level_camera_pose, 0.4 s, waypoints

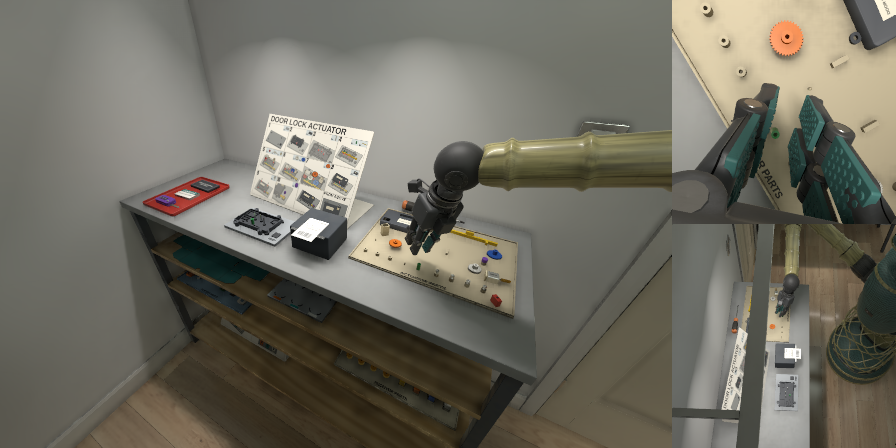R 200 409 538, -8 95 30, 96 0 28, 21. Base. Camera 490, 0 55 83, 100 0 0
R550602384492595530596500528021 B500500500

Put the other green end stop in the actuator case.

R550612384492595530596499527021
